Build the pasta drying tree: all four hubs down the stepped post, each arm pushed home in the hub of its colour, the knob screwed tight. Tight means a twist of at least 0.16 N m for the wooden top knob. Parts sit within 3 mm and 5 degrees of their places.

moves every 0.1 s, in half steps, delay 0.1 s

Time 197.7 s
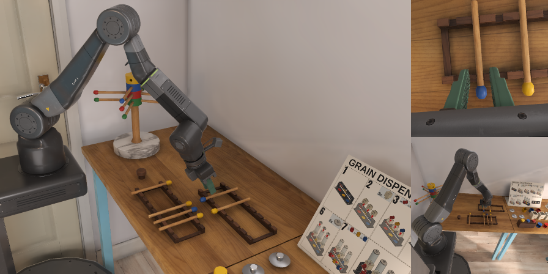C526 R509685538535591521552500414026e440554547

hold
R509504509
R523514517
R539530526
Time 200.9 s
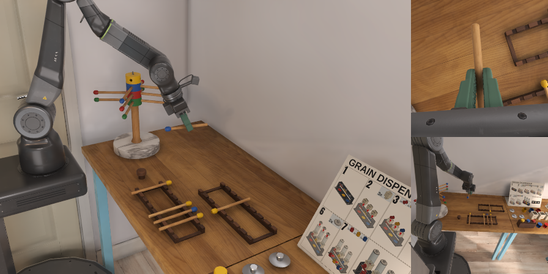C526 R488644574539591512528500404009e400529567

R413430568499518502500
R409432567502518501500
R408434564502516501500
R406438563502516501500
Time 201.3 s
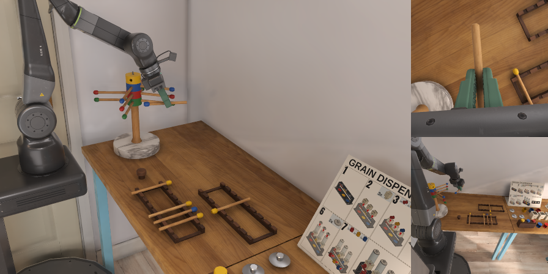C526 R469629588541591506516499401009e375523564

R402444564501516503500
R400448563501516503500
R399458560501516503500
R398468557501516503500
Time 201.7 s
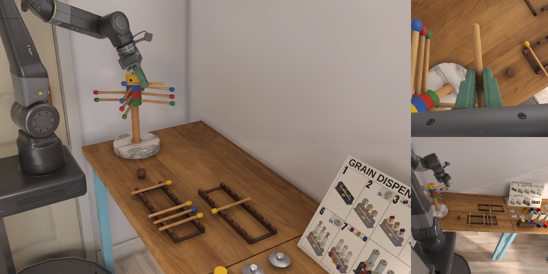C526 R448617602541591501504499400009e359523553

R398482553501514503500
R397498548501512503500
R397518544501510503500
R400534539501510503500
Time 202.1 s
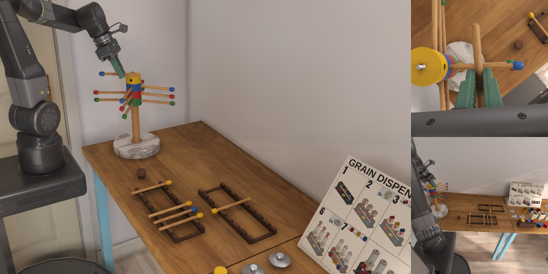C526 R425614612541591497494500400009e358524542

R410546530499508502500
R425550521499506502500
R448540514
R470526509
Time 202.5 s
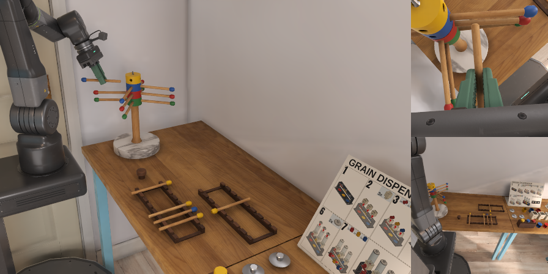C526 R408623618542591495488500401009e364524543

R486514502
R496506500
hold
hold
hold
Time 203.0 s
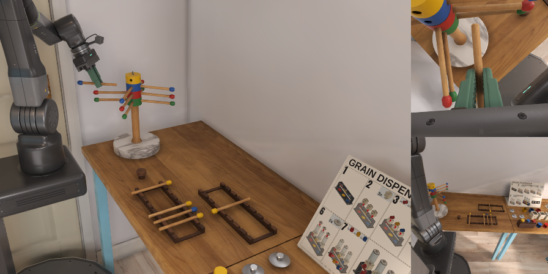C526 R405625619540591495488500401009e365524545

hold
R503502499
hold
R502500501
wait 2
R503502508500502500500
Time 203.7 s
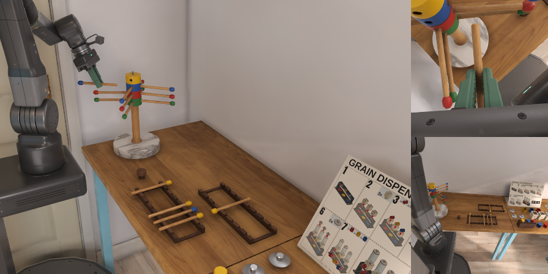C526 R405625619540591495488500401009e364524546

R506506520
R509512539500502500500
R511516553500504500500
R513516558502504501500
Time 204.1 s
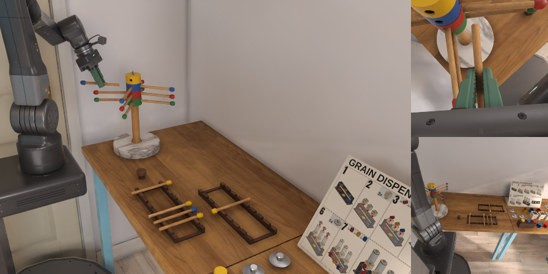C526 R406627625540591494487500401009e365523552

R514516557502504501500
R510512542
R506508525500502500500
R507502510
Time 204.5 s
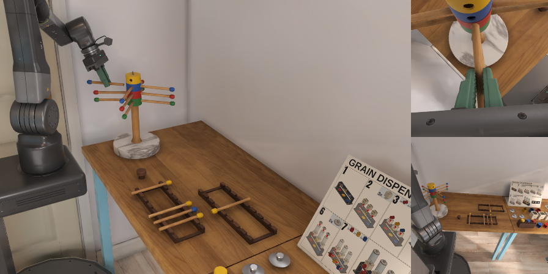C526 R409630635540591493484500401009e365523567

R509500500
R511498496
R511498496
R512500497
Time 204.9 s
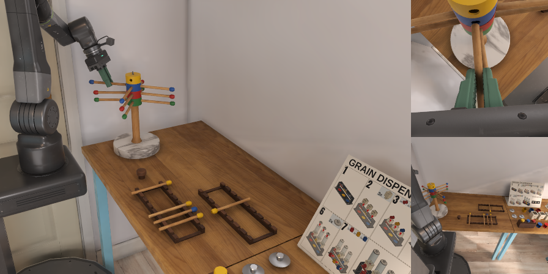C526 R411630636540592493484500401009e366523569

R512500499
hold
hold
hold
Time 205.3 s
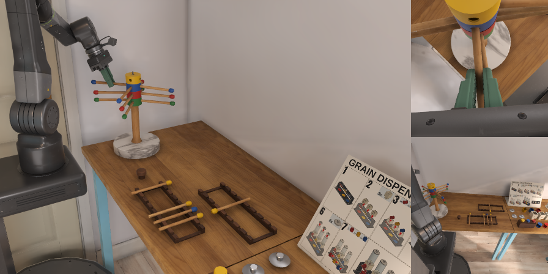C526 R412630636540592493484500401009e366523569

hold
hold
R500498496
hold
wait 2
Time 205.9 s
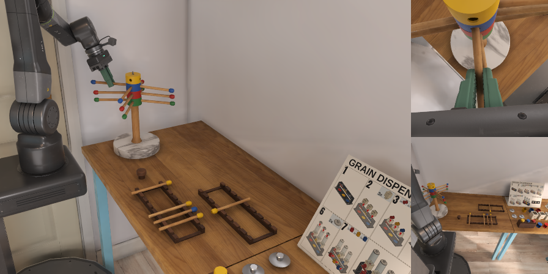C526 R412630635540592493484500401009e366523568

hold
R505500498
R510500498
R510500498
R510498498
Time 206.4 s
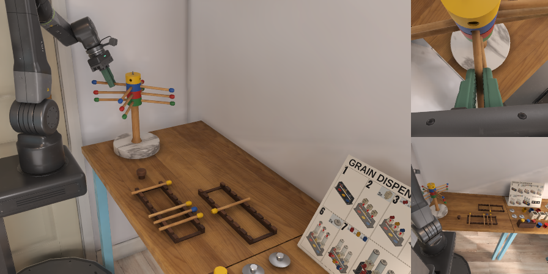C526 R413630635540592493484500401009e366523569

R510498498
R510498498
hold
R503500499
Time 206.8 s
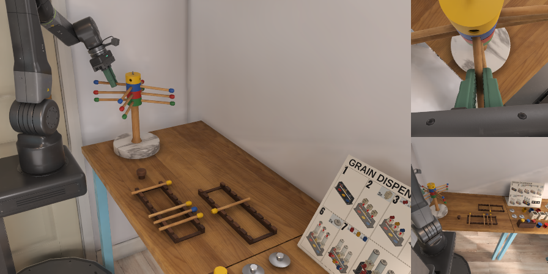C526 R415630635539592493484500401009e366523569

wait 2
R501498498500500500517
hold
R501500498
hold
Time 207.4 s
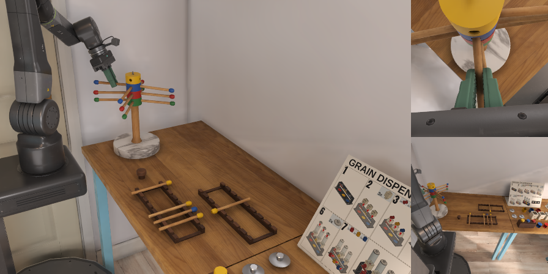C526 R415630635539592493484500401009e366523569

hold
hold
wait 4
R496488500
R489476500
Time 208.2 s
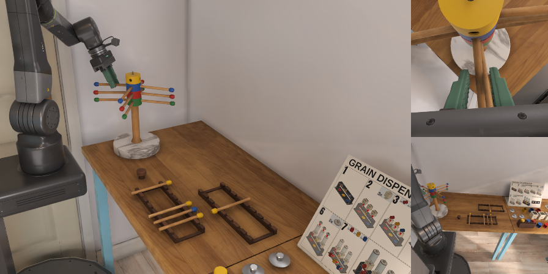C526 R415630635540592493484500401026e366523569

R487466490500506500500
R492460474500512500500
R504462447500526500500
R520468421500540500500
